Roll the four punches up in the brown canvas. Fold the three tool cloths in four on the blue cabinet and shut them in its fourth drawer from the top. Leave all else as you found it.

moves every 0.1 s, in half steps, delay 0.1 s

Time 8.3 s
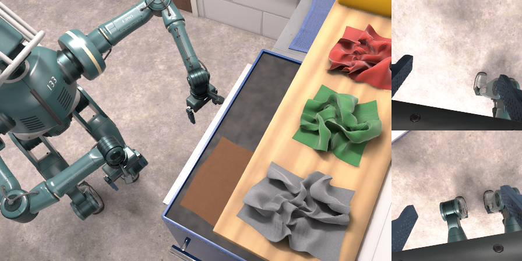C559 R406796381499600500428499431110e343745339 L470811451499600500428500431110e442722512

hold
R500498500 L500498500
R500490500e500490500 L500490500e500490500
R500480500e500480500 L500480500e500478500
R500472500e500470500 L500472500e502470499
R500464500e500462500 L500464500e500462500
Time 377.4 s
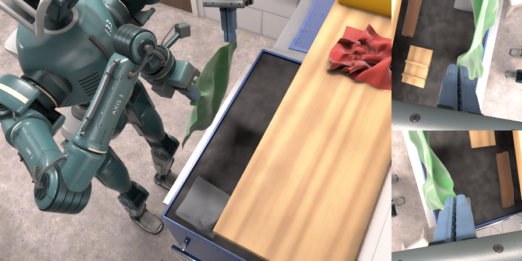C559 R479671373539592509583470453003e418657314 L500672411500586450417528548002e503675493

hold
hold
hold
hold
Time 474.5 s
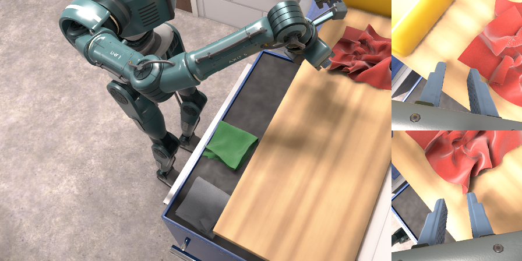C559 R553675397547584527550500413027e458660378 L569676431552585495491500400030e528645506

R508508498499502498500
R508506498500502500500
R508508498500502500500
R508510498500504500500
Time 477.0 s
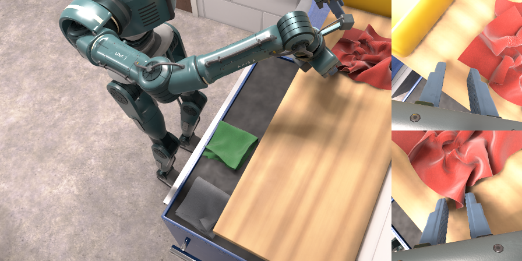C559 R558684398549584525546500411024e461664379 L569676431552585495491500400030e528645506

hold
R500500500498500501490
R500500500498500501490
R500500500500500500492
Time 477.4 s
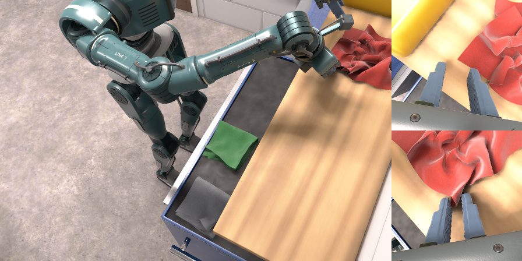C559 R558684398548584524546499411014e461664379 L569676431552585495491500400030e528645506

R500500500500500500493
hold
R500500500500500500495
hold
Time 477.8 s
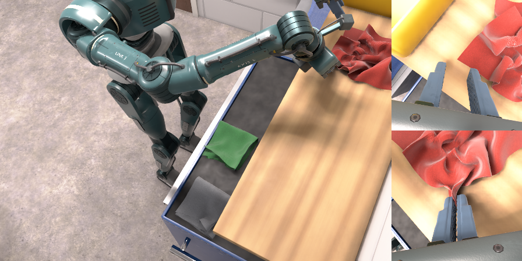C559 R558684398548584524546499411003e461664379 L569676431552585495491500400030e528645506

hold
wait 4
R495498496500498500500 L504502500501496502500
R493494492500496500500 L508504498500490504497
R489488488503492501500 L511510496500484507500
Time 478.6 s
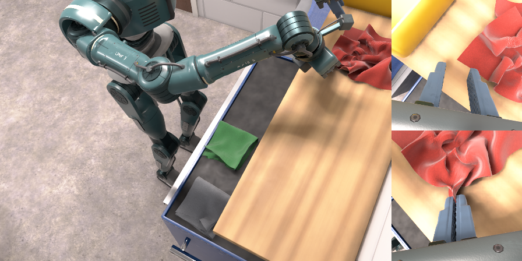C559 R558683397548584525547499412003e460664379 L570676431552586497493500400030e528646504

R485486486503490501500 L515512494500480507500
R483488487500492500500 L515514494501478509500
R483490487500492500500 L513514495499478510500
R482490485500490500500 L514516496498478508500
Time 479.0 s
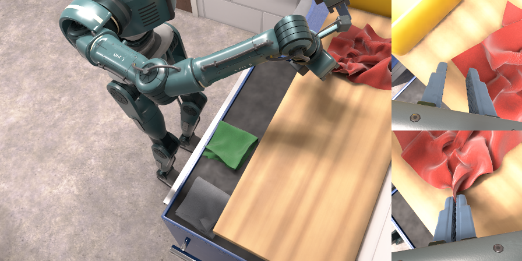C559 R554681394546584529552500415003e459663377 L573679430546589504509500400027e525648496

R482492485500490500500 L514518496499478505500
R486494487500492500500 L511518496500482504500
R491496492500494500500 L507514496500486504500
R495500496
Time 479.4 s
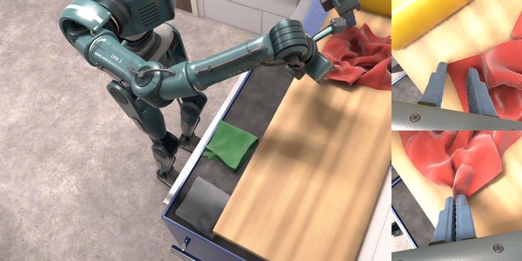C559 R551679391545584532558500419003e457663376 L576683429540591510524500403027e522651488

R497500499
L501500502
hold
hold
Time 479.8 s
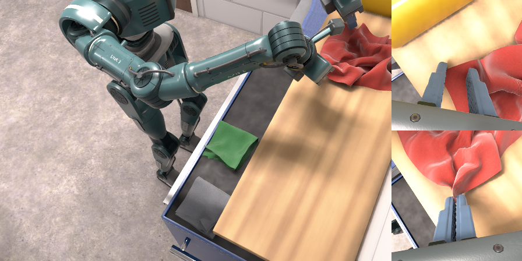C559 R551679391544584532559500419003e457663376 L576683429540591511526500403027e522651488

L498502504500504500500
L493504511498508501500
L490506515497508499500
L492506514500508500500
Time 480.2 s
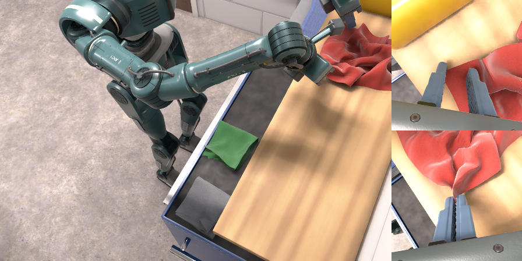C559 R551679391544584532559500419003e457663376 L575684430540591509522500402027e526651495

L495504507500506500500
hold
hold
hold
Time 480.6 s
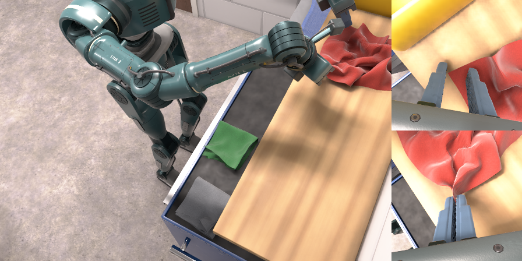C559 R551679391544584532558500419003e457663376 L574685432540591507519499402027e527651497

hold
L500502500
L500504500
L500506500
L498506501501498502500
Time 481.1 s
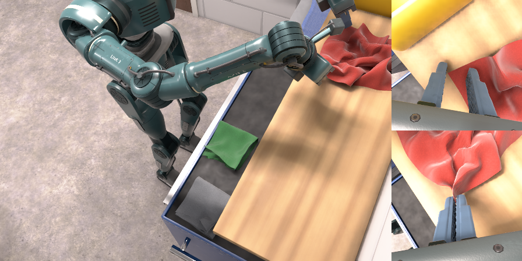C559 R551679391544584532558500419003e457663376 L574685432540591507519499402027e527651497

L498508501
L500508500
L500506500
L500506500
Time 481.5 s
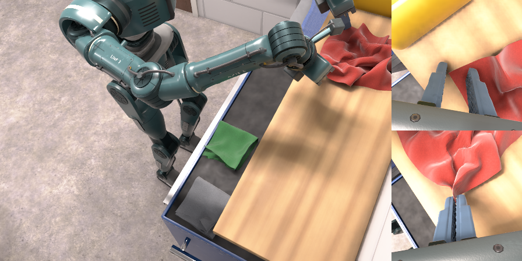C559 R550679391544584532558500419003e457663376 L574686432540591508519500402027e527652497

L500508500
L500500500
hold
hold
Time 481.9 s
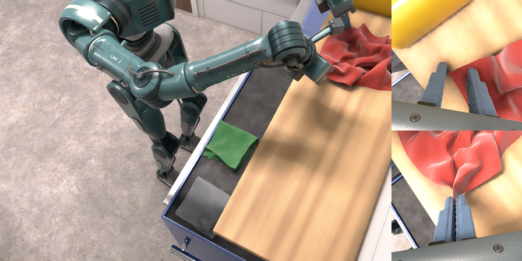C559 R551679391544584532558500419003e457663376 L574686432540591508519500402027e527652497

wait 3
L500502500
L500506500
L500508500
L500510500
hold
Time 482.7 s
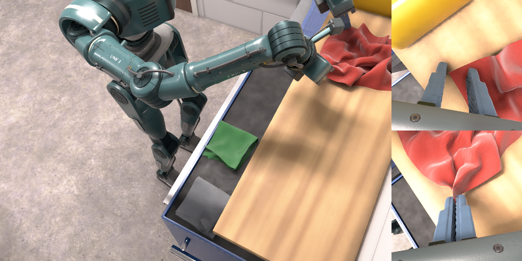C559 R550679391544584532558500419003e457663376 L574686432540591507520499402027e528652497

hold
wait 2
L502510499502502503496
hold
L502510499503500501496
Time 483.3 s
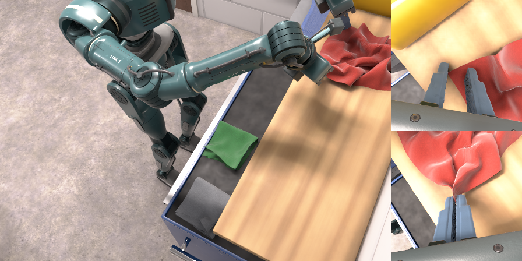C559 R550679391544584532558500419003e457663376 L574686431540591507519499402020e527652497

hold
L502510499501500502496
hold
hold
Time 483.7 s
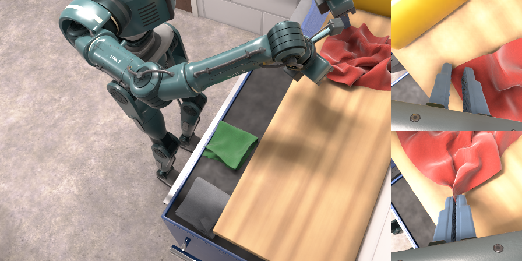C559 R550679391544584532558500419003e457663376 L574686431540591507519499402016e527652497

hold
L502510499503500501497
hold
hold
hold
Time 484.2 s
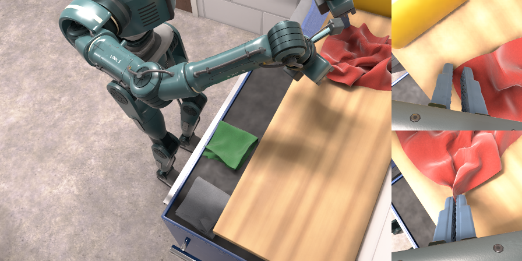C559 R550679391544584532558500419003e457663376 L574686431540591507519500402013e527652496

L502510499501500502497
L502510499501500502497
hold
hold
L502510499501500502495
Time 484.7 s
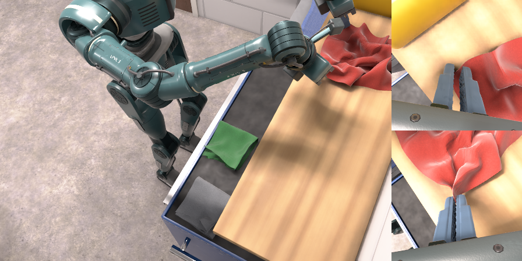C559 R550679391544584532558500419003e457663376 L574686431540591507519499402009e527652496

L502510499501500502495
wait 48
L503508501
L502510499
hold
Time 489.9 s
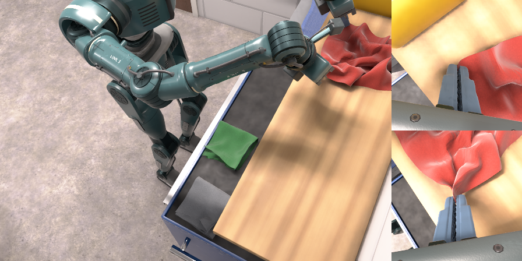C559 R550679391544584532558500419003e457663376 L574686431540591507519500402002e527652495

hold
hold
hold
hold
L502508499
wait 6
R502498499 L500500500
R500494500 L497492499501498502500
R497490499500498500500 L496482500500494500500
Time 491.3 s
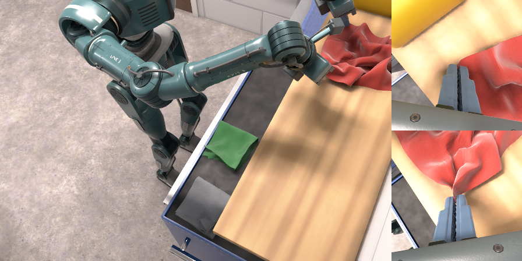C559 R551678391544584532558500419003e457663376 L574686431539592508519500402002e526652495

R494486501498496501500 L492472502498494501500
R490486503499496503500 L490470506499492503500
R489486504498494504500 L491472508499492503500
R487486501497494502500 L491474508499492503500
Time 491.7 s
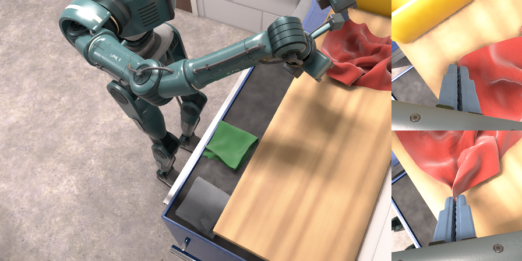C559 R549675391542585533561500420003e457661377 L572680431538592510525500403002e524649493

R485486502498494501500 L489476509499492503500
R486490504 L489480509499492503500
R489492502499496503500 L492486507
R494496501 L498494504500498500500
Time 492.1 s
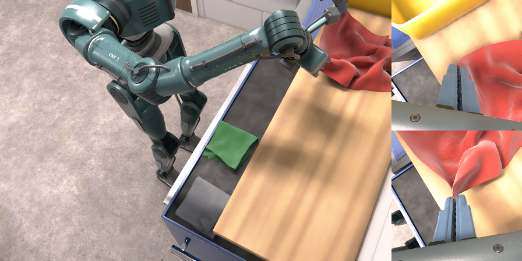C559 R546673392540585533563500423003e456659376 L570675433535593511530500405002e523647494

hold
L500500500
hold
hold
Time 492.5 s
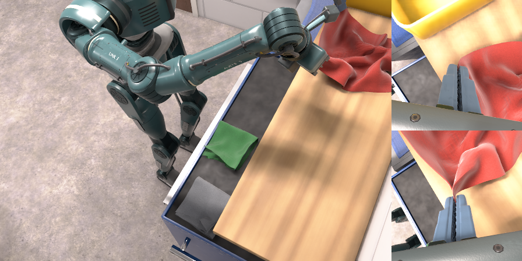C559 R545672392539586533564500423003e456659376 L570675433536593511531500405002e523647494

hold
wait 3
R493496504497494499500 L494494506497498502500
R486490508493488500500 L487488510495494503500
R478484513487482498500 L480482517491492505500
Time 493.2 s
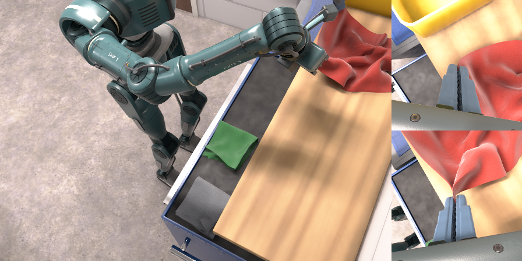C559 R544671392538587532567498426003e456659376 L568674434534593510533498405002e524646495

R469480518484476500500 L474478522488490507500
R466482522482474501500 L470480524486490508500e515486547
R466488522482474501500 L470484524486490508500e513482550
R464494521482480501500 L468492525488488507500e511482554
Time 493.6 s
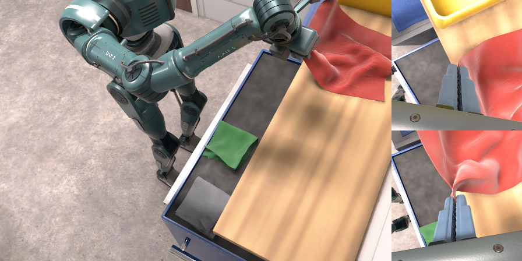C559 R537668397533591527580489441003e454656375 L562669439529596503540491409002e527643506

R462498522482488501500 L467498526486488508500e510484557
R460502523482494501500 L463500528486490508500e510488561
R459502526483500503500 L461500532485492511500e512494560
R458502527483502503500 L461504532485492511500
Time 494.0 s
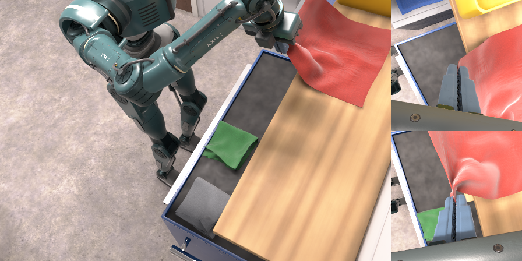C559 R528668402531594516583482447003e449655372 L554669446523597495548484414002e530641519

R457502525481504504500 L461504532485490511500
R457502525481504504500e485480497 L460504530487490510500
R459504526483504503500e485480497 L460506530487492510500
R459506526486502504500e487484498 L460508530487494510500
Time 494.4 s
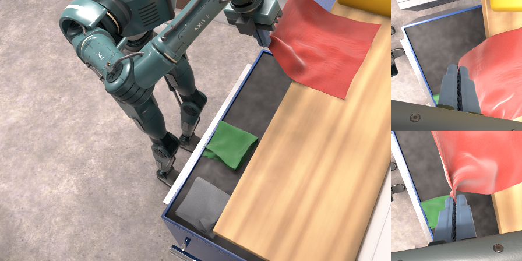C559 R518669408529596502582476448003e445652371 L545670453516598485555479419002e532643531

R459510526488502503500e483482498 L461510529489494509500
R458516524488502503500e478478499 L460516528491494508500
R458522524490502503500e483484498 L460522528490494506500
R460526523490504503500 L462528527490494506500
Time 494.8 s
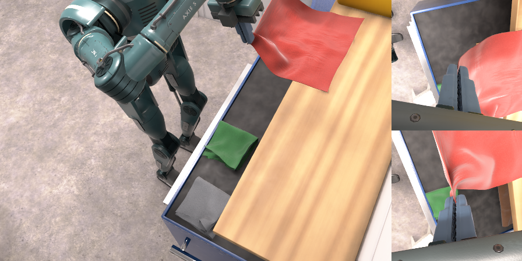C559 R509672413527596493581473449003e441648370 L536674459512597478560475424002e533647542

R464530521490504503500 L466532525490496506500
R471532517490502503500 L472534519491496505500
R476536514490502503500 L477534516492496507500
R481542511492502502500 L480540514494496506500
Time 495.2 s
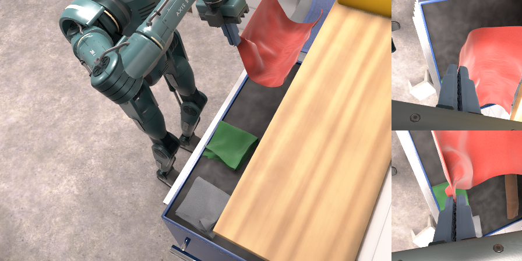C559 R502681418525595484581470449003e441648370 L528682464508595470564472429002e533652551

R485544511494502501500 L485544513493496504500
R488538507494502501500 L492540509495496503500
R493528504 L496530505497496502500
R497516502 L498516501
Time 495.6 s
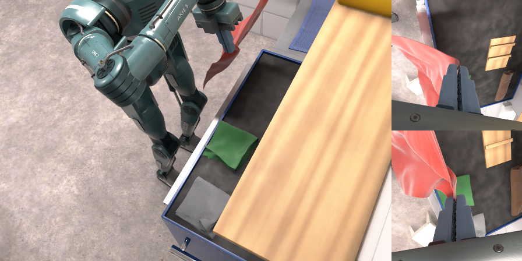C559 R499688419524595480580469449003e442650369 L526689466508594467567470431002e533657556

hold
hold
hold
hold
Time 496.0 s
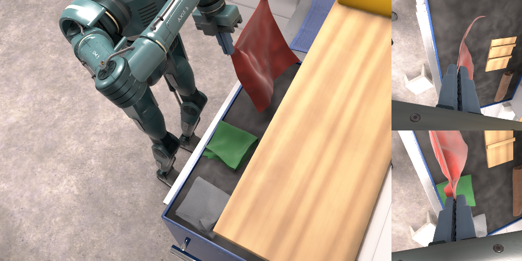C559 R499689419524595481580469449003e442651369 L526690466508594467567470432002e533657556

hold
hold
hold
hold
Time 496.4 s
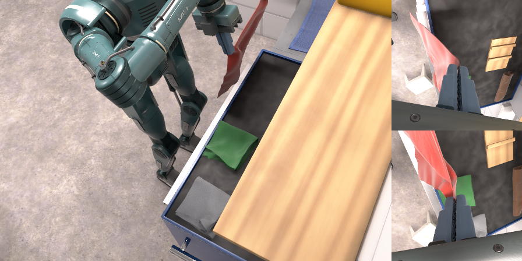C559 R499689419524595481580469449003e442651369 L526690466508594467567470432002e533657556

hold
hold
hold
hold
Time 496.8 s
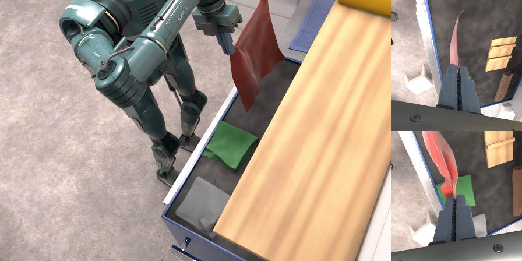C559 R499689419524595481580469449003e442651369 L526690466508594467567470432002e533657556

hold
hold
hold
hold
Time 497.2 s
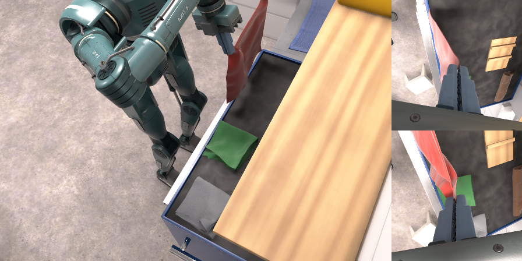C559 R499689419524595481580469449003e442651369 L526690466508594467567470432002e533657556

hold
hold
hold
hold
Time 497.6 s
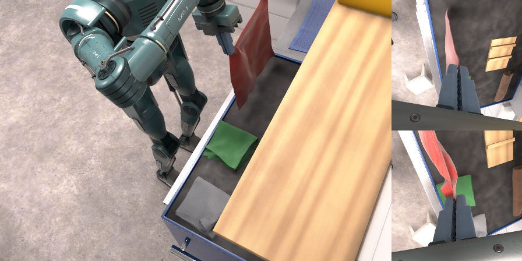C559 R499689419524595481580469449003e442651369 L526690466508594467567470432002e533657556

hold
hold
hold
hold
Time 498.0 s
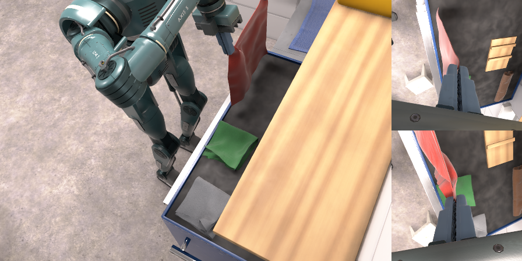C559 R499689419524595481580469449003e442651369 L526690466508594467567470432002e533657556

hold
hold
hold
hold
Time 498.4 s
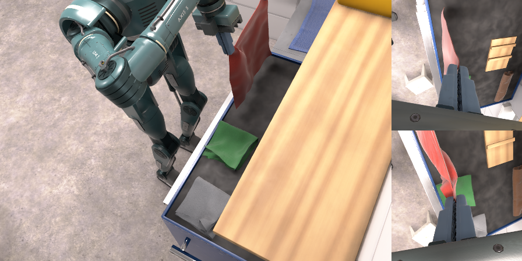C559 R499689419524595481580469449003e442651369 L526690466508594467567470432002e533657556

hold
hold
hold
hold
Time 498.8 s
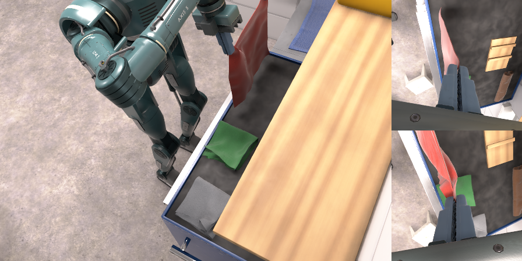C559 R499689419524595481580469449003e442651369 L526690466508594467567470432002e533657556

hold
hold
hold
hold
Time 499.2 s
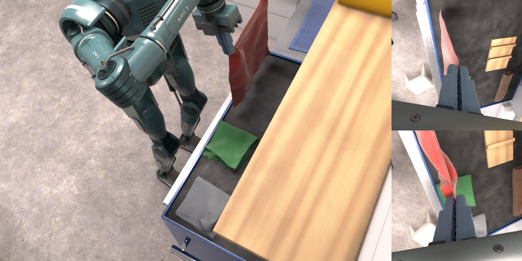C559 R499689419524595481580469449003e442651369 L526690466508594467567470432002e533657556

hold
hold
hold
hold
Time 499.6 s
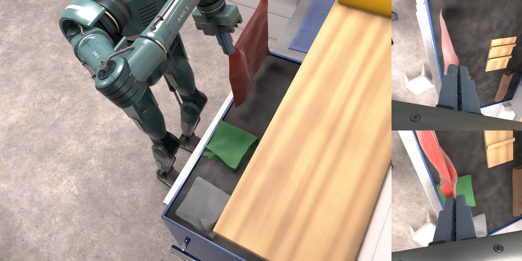C559 R499689419524595481580469449003e442651369 L526690466508594467567470432002e533657556

hold
hold
hold
hold
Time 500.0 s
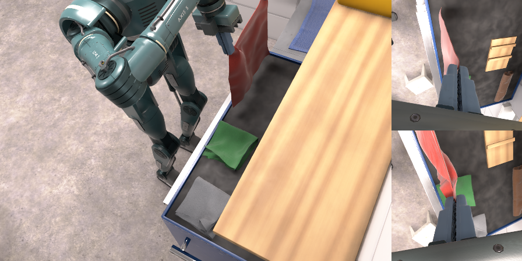C559 R499689419524595481580469449003e442651369 L526690466508594467567470432002e533657556

hold
hold
hold
hold
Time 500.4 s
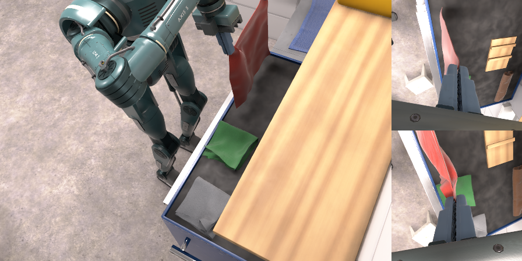C559 R499689419524595481580469449003e442651369 L526690466508594467567470432002e533657556

hold
hold
hold
hold
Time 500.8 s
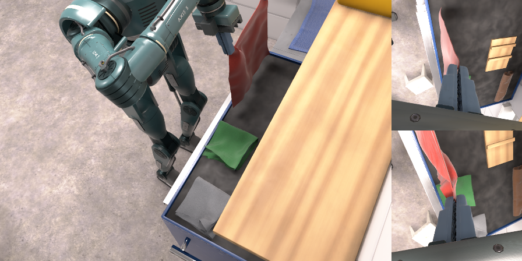C559 R499689419524595481580469449003e442651369 L526690466508594467567470432002e533657556

hold
hold
hold
hold
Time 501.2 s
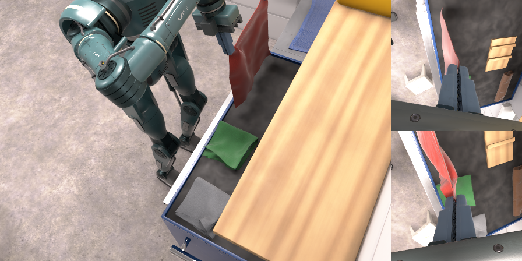C559 R499689419524595481580469449003e442651369 L526690466508594467567470432002e533657556

R502508496495500499500 L503508501498500497500
R508518493491502496500 L508518498496500493500e498502508
R512530493487504494500 L514530496496500489500
R515536489483504494500 L518536494495500484500
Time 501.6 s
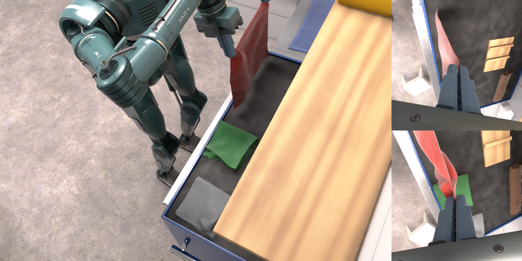C559 R501693418527593475579464450003e444651370 L528694465512593465565465432002e533658557

R516536488484504493500e512498509 L521536492494500485500
R518534487486504492500e510502506 L522534490495498487500
R521532485489502493500 L523534489495498487500
R522532482492502493500 L525534488496500489500
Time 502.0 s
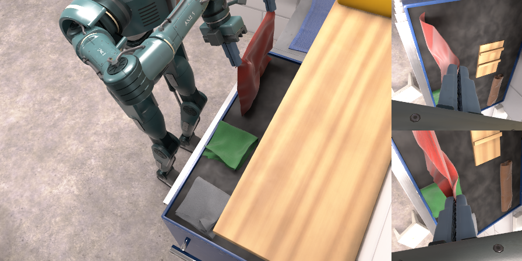C559 R505700415531588465575454452003e447652371 L532701463522589460561456434002e534662558

R524532481492502493500 L527530487496500489500
R525532483491502492500 L529530486496498489500
R527530482491502492500 L530530487496498489500
R528530481492502493500 L531528486496498489500
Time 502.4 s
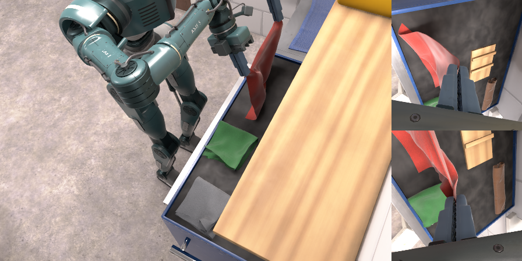C559 R511707412536584459572447455003e449656372 L538708459529586457557449436002e535665557

R530528480492502493500 L532528484497498490500
R529528478491504492500 L534528483497498490500
R531528477492504491500 L534528483496498489500e505510493
R531528477493502492500 L535528484496498489500e504508495
